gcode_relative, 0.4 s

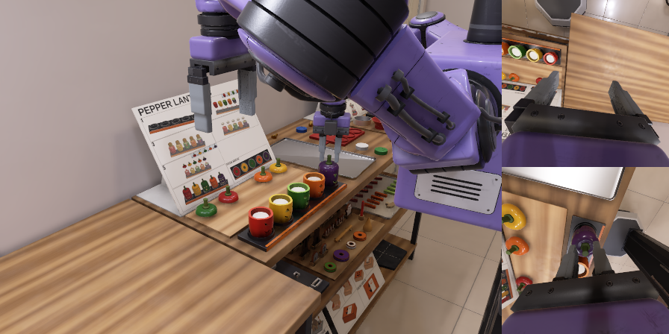R 377 -222 901, 0 0 -100, -96 -29 0, 29. L 383 259 1153, 0 0 -100, 13 99 0, 94. Base. Camera 31 760 1341, 48 -77 -42, -86 -52 -2

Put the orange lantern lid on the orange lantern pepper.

T1 G91 G1 X53.3 Y15.9 Z24.7 A0.0 B-0.1 C-7.7 S29.5
